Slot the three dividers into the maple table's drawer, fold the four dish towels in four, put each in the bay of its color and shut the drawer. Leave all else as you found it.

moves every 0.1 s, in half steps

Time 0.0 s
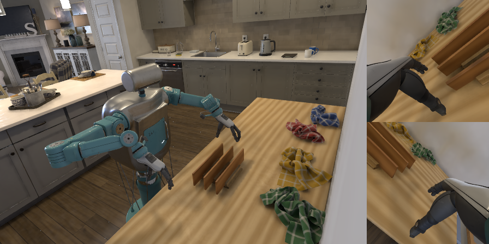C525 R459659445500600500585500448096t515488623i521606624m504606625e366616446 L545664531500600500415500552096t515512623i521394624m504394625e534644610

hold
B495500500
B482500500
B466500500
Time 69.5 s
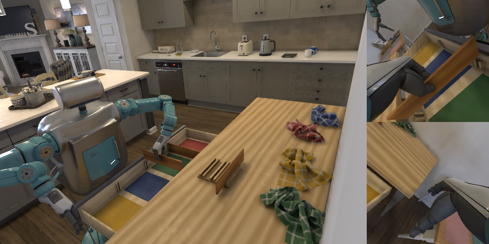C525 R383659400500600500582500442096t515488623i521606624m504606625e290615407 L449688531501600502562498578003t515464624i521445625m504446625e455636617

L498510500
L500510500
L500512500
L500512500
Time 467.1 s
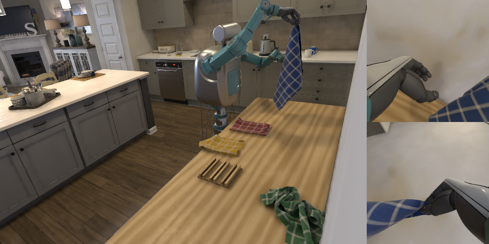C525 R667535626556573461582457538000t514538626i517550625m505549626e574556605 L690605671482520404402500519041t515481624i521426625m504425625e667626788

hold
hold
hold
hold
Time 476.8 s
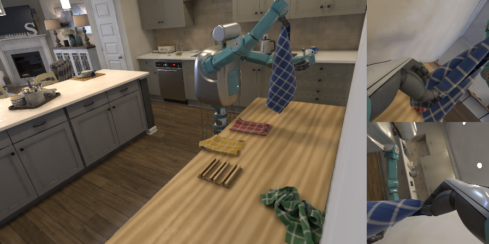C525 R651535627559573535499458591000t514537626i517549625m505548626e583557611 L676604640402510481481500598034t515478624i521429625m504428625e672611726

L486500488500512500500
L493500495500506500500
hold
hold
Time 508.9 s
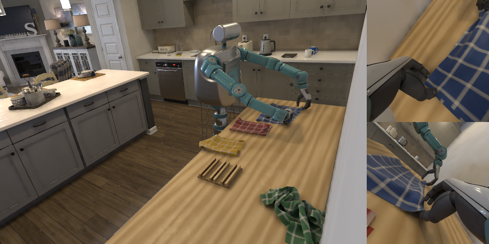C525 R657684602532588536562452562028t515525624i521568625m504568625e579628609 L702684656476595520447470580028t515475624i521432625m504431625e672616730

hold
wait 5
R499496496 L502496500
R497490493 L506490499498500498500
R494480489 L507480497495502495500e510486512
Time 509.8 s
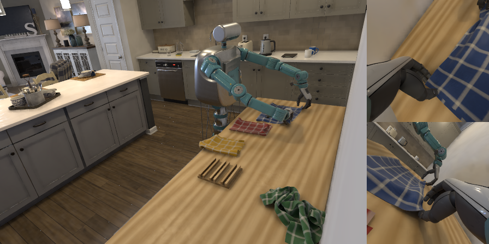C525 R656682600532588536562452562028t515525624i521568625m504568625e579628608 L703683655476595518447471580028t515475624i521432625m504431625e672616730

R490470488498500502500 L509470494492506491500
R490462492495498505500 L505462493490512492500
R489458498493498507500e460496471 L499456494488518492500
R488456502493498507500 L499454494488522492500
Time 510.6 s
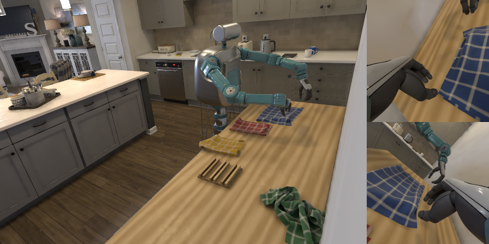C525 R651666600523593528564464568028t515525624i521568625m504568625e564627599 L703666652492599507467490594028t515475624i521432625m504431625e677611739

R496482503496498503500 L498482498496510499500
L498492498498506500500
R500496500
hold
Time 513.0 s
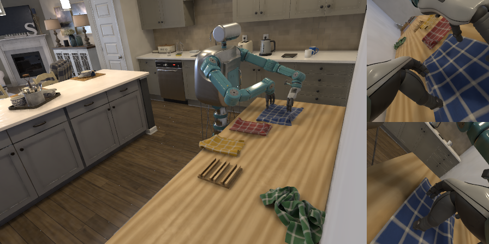C525 R643674654501600501560498580078t515500625i521593625m504593625e566632603 L674674635500600500557500582078t515500624i521407625m504407625e665618718

R497526515 L493526495500506500500
R499530506 L495528497
R500530502 L500530498
R500530500 L500530500
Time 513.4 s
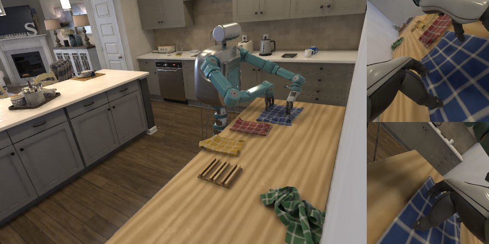C525 R643681656500600500559500581078t515500625i521593625m504593625e567635605 L673681634500600500559500581078t515500624i521407625m504407625e662620715

R500528500 L500528500
R500522500 L500522500
R500514500 L500514500
hold
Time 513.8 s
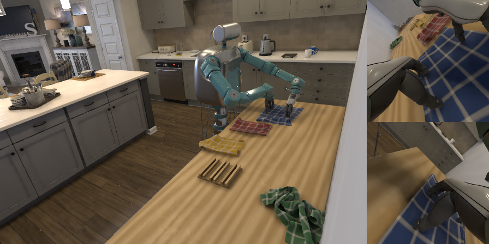C525 R643685656500600500559500581078t515500625i521593625m504593625e566636606 L673685634500600500559500581078t515500624i521407625m504407625e660621714

hold
hold
R500500500 L500502500
R500504500 L500504500
R500506500 L500506500
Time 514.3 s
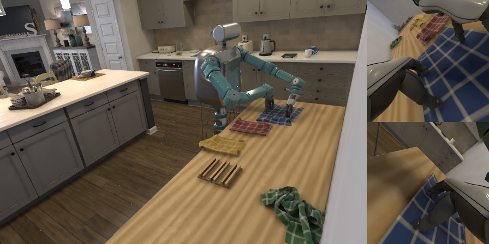C525 R643686656500600500559500581078t515500625i521593625m504593625e566637606 L673685634500600500559500581078t515500624i521407625m504407625e660621713

R500506500 L500506500
R500504500 L500506500
R500504500 L500504500
L500504500
R500504500
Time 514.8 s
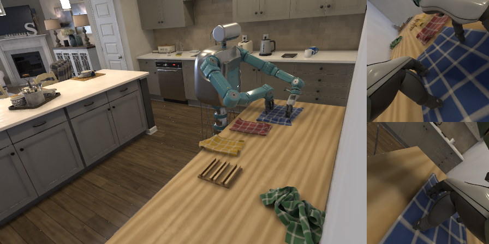C525 R643686656500600500559499581078t515500625i521593625m504593625e566637606 L673686634500600500559500581078t515500624i521407625m504407625e659622713

Lm500499500
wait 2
Rt501504500i500494500m500495500 L500504500t500495500i500505500m500505500
hold
R500504500t500504500i500494500m500495500 L500506500t500495500i500505500m500505500
R500506500t500504500i500494500m500495500 Lt500495500i500506500m500505500
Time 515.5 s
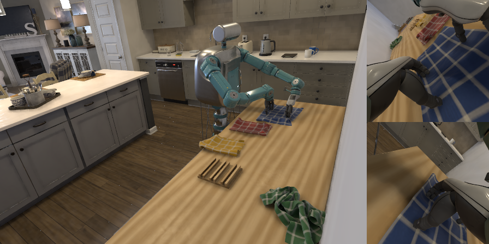C525 R643686656500600501559499581070t515503624i521588625m504590625e566637607 L672686634500600499559501581071t515497624i521411625m504410625e659622713

Rt500505500i500494500m500495500 Lt500495500m500505501
Ri500494500m500495500 Lt500495500i500506500m500505501
Rt500505500i500494500m500495500 Lt500495500i500506500m500505500
Rt500505500i500494500m500495500 Lt500495500i500505500m500505500
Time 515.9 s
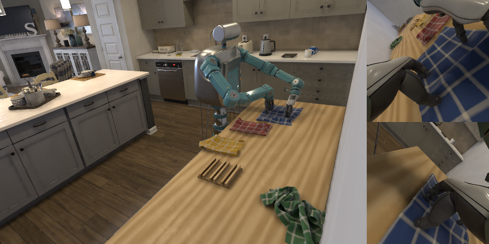C525 R643686656500600500559499581062t515506624i521582625m504585625e566637607 L672686634500600499559501581062t515492624i521417625m504414625e659622713

R500504498t500505500m500495500 L503506504t500495500i500505500m500505500
Rt500505500i500495500m500496500 Lt500495500i500505500m500505500
Rt501505500i500495500m500496500 Lt500495500i500505500m500505500
Rt501505500m500496500 Lt500495500i500505500m500505500
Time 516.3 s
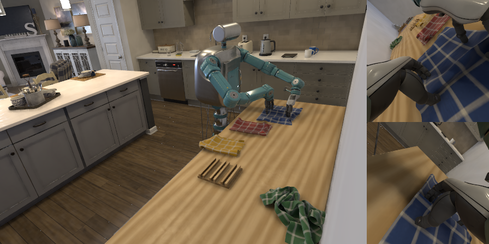C525 R643686656500600500559500581054t515509624i521577625m504580625e566637607 L673686634500600500559501581054t515489624i521421625m504419625e659622713

R500506498t501505500i500496500m500496500 Lt500495500i500505500m500505500
Rt500506500i500496500m500496500 Lt500495500i500505500m500505500
Ri500496500m500496500 Lt500495500i500505500m500504500
Rt500505500i500496500m500496500 Li500505500m500504500
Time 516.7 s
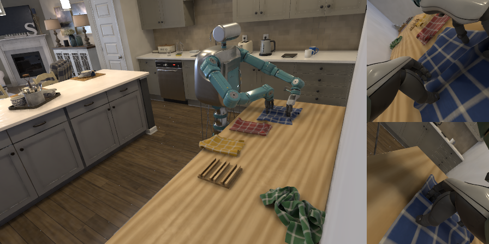C525 R643686656500600500559500581045t515514624i521573625m504575625e566637607 L673686634500600500559500581044t515484624i521426625m504425625e659622713

Rt500505500i500496500m500496500 Lt500495500i500505500m500504500
R500504500t500505500i500496500m500496500 Li500505500m500504500
Rt500505500i500496500m500496500 Lt500495500i500505500m500504500
Rt501505500i500496500m500496500 Lt500495500i500505500m500504500
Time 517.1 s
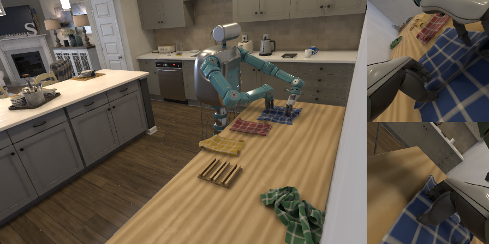C525 R643686656500600500559500581037t514517624i521569625m504570625e566637607 L673686634500600500559500581035t515481624i521430625m504430625e659622713

R500506498t501505500i500496500m500496500 Lt500495500i500505500m500504500
Rt501506500i500495500m500496500 Lt500495500i500505500m500504500
Rt500506500i500495500m500496501 Lt500495500i500506500m500504500
Rt500506500i500495500m500496501 Lt500495500i500506500m500504500
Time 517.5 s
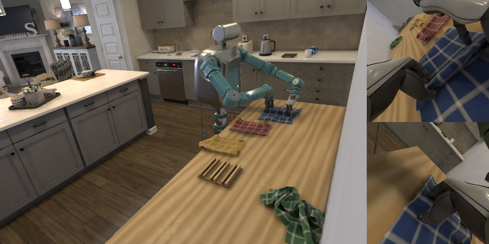C525 R643686656500600500559500581030t515520625i521565625m504566625e566637607 L673686634500600500559500581027t515477625i521435626m504434625e659621713

R500504500t500506500i500494500m500495500 L500506502t500494500i500506500m500505500
Rt500506500i500494500m500494500 Lt500494500i500506500
R500506498t501506500i500494500m500494500 L502506502t500494499i500507499m500505500
R500506498t501507500i500494500m500495500 Lt500494499i500507499m500505500
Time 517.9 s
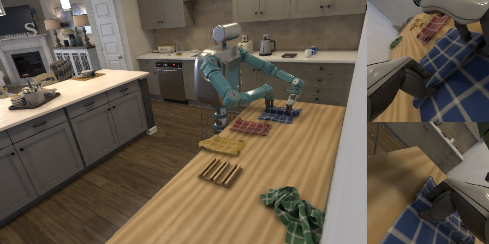C525 R643686656500600500559500581017t515526625i521558626m504559626e566637607 L672686634500600500559500581014t515470625i521442626m504440625e659622713

Rt500507500i500493500m500494500 Lt500494500i500506500m500505500
Rt500507499i500493499m500494499 Lt500496500i500505500m500505500
Rt500508499i500492498m500494499 Lt500495500i500506499m500505500
R500504500t500508499i500493498m500494499 Lt500494500m500505500
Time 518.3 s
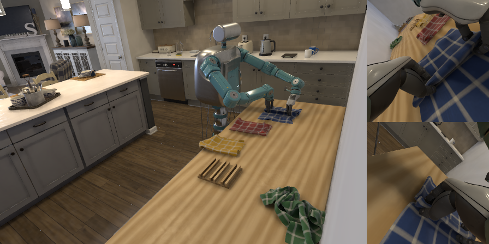C525 R643686656500600500559500581005t515532625i521551626m504552625e566637607 L672686634500600500559500581006t515467625i521447626m504445626e659621713

R500504500t500502500m500495500 Lt500495499i500502499m500506499
Rt500503499i500498499m500499499 Lt500498499m500506499
Rt501511497i499494498m500497498 Lm500506499
Rt502518494i499490496m500495497 Lt501489497i499505498m500502498
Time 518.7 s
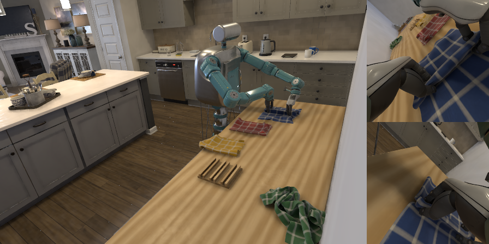C525 R643686656500600500559500581003t515532625i521550626m504551625e566637607 L673686634500600500559500581004t515468625i521448625m504449626e659621713

R500506500t502522493i498487495m501494497 Lt502482495i499509497m500503497
Rm501494497 Lt502477493i499512496m500505497
Li499512495
L502508502
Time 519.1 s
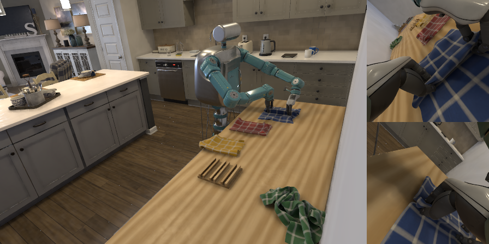C525 R643686656500600500559500581001t514533625i519549625m505550625e566637607 L672686634500600500559500581001t515465625i522449626m504448626e659621713

Li498512495
hold
hold
L502506502
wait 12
R498502498 L502504502
R498498498 L502500502
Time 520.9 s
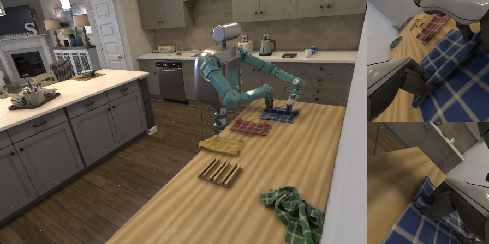C525 R643686656500600500559500581001t514533625i519549625m505550625e566637607 L672686634500600500559500581001t515465625i521449626m504448626e659621713

R500490498 L502490502
R500480500 L500482502
R500474500 L500474502
R500472500498500500500 L500472502
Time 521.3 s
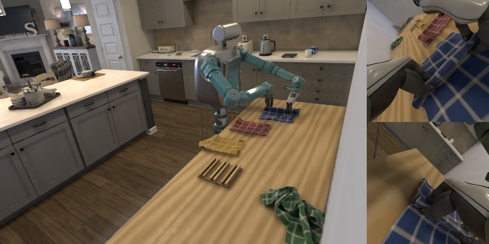C525 R643682656500600500559500581001t514534625i519549625m505550625e566636606 L673681634500600500559500581001t515464625i521449626m504448626e661621715

R500474500 L500474500
R500476500 L500476500
R500482500 L500482498
R500488500 L500488498
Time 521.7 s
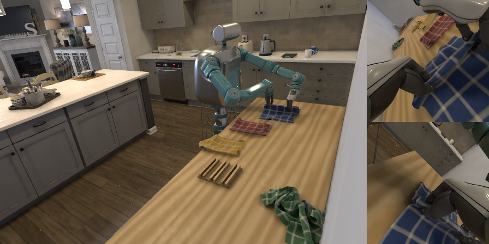C525 R643677656500600499559501581001t514534625i519549625m505550625e567634604 L673677634500600500559500581001t515464625i521449626m504448626e663619716

hold
hold
hold
hold
L500500500
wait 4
R500494500 L500494500
R500486500 L500486500502500498500
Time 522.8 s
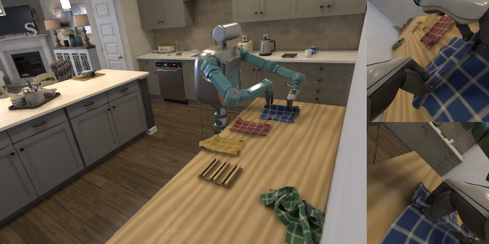C525 R643676656500600499559501581001t514534625i519549625m505550625e567633604 L673676634500600500559500581001t515464625i521449626m504448626e663619716

R498474500502500500500 L500474502
R498462502 L498464502
R496456503502498498500 L498456502502498500500
R496454503504498497500 L498454502504498499500
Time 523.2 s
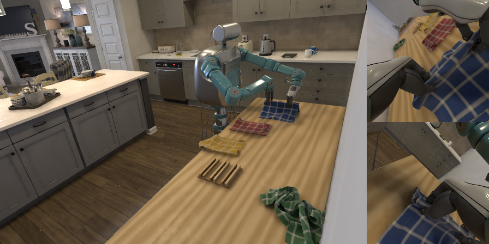C525 R643669656501600500559499581001t514534625i519549625m505550625e568631603 L672669634501600501559498581001t515464625i521449626m504448626e666616718

R496454501 L498454502
R496454503502498500500 L499454504502500498500
R495456507504498499500 L498458509504498497500
R494460509504498497500 L498460511504498497500e514476512
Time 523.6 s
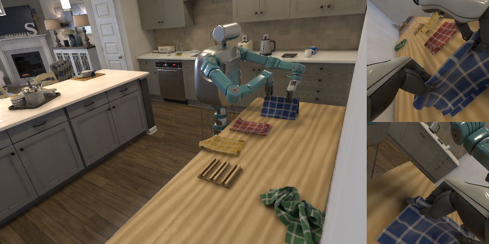C525 R642660657502600502558497582001t514534625i519549625m505550625e568628601 L672661635503600503558496581001t515464625i521449626m504448626e668612720

R492464514506498497500 L495466515506500497500e515476513
R492468520506500497500 L494468520506500497500
R491472526507500497500 L492472524506500497500
R489474529507500495500 L491474528506500497500
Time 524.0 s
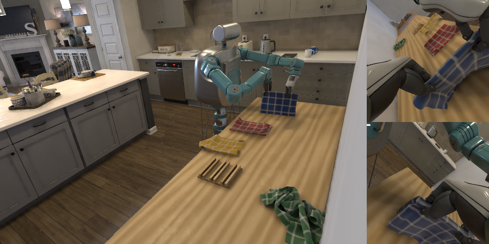C525 R640652661505600507557492582001t514534625i519549625m505550625e569627601 L671652640505600507557491582001t515464625i521449626m504448626e671608724

R486478533509500494500 L488480535507500497500
R485482538509500494500 L487482539507500495500
R485484539509500494500 L487484541509500494500
R487486541511500494500 L489486541509500494500t502479493
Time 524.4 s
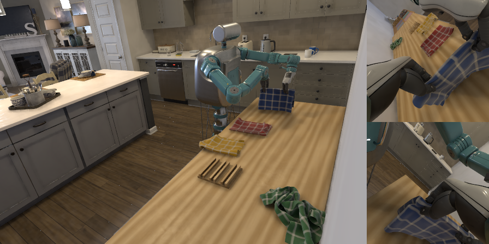C525 R638648669509599513557484581001t514534625i519549625m505550625e568628601 L668648648509599512557485581001t515464625i521449626m504449626e675606730

R487486539511500494500 L489486541509500496500
R486488535509500494500 L489488537507500497500
R489492527506500497500 L491490526506500497500m501507496
R493494518504500497500 L495494517504500497500
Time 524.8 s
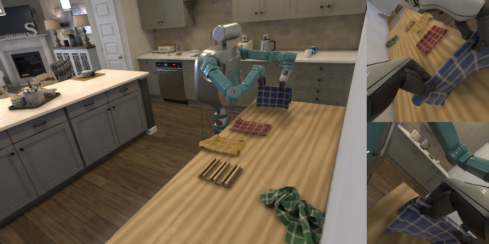C525 R635645676513597519556477580001t514534625i519549625m505550625e568631603 L666646656512598517556479580001t515464625i521448626m504448626e677605735

hold
L500500502
hold
hold
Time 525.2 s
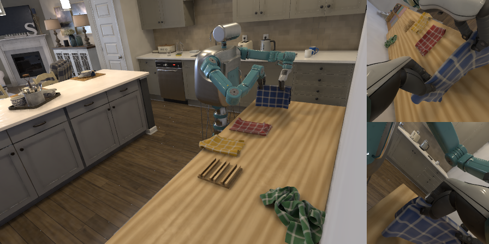C525 R635645677514597520556476579001t514534625i519549625m505550625e568631603 L666645657513598518556478580001t515464625i521448626m504449626e677604736

hold
hold
hold
hold
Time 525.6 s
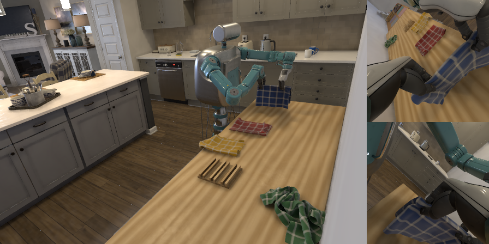C525 R635645677514597520556476579001t514534625i519549625m505550625e568631603 L666645657513598518556478580001t515464625i521448626m504449626e677604736

hold
hold
hold
hold
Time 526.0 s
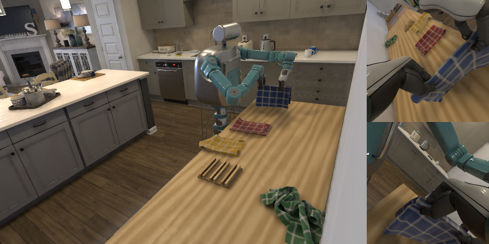C525 R635645677514597520556476579001t514534625i519549625m505550625e568631603 L666645657513598518556478580001t515464625i521448626m504449626e677604736

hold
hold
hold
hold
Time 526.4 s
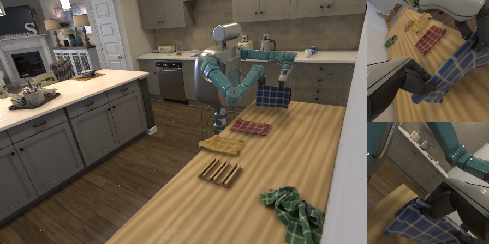C525 R635645677514597520556476579001t514534625i519549625m505550625e568631603 L666645657513598518556478580001t515464625i521448626m504449626e677604736

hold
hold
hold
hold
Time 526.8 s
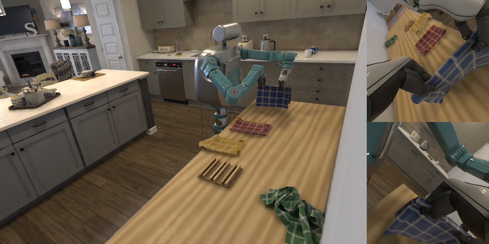C525 R635645677514597520556476579001t514534625i519549625m505550625e568631603 L666645657513598518556478580001t515464625i521448626m504449626e677604736

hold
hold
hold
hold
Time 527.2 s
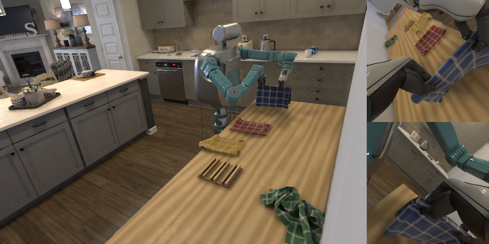C525 R635645677514597520556476579001t514534625i519549625m505550625e568631603 L666645657513598518556478580001t515464625i521448626m504449626e677604736

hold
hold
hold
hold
